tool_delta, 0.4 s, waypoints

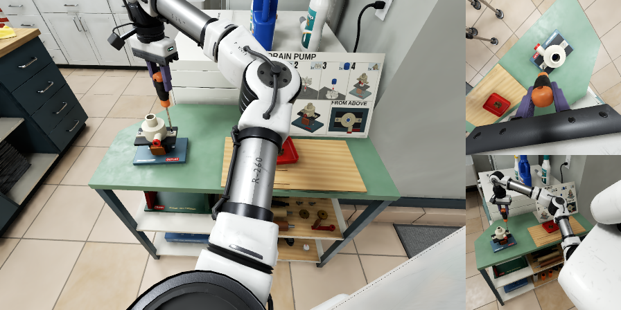R -196 319 553, -2 100 -2, -86 0 51, 31. Base. Head -24 48. Camera 590, 0 74 67, 100 0 0

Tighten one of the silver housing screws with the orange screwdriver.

R500502506500499463491 B500500500
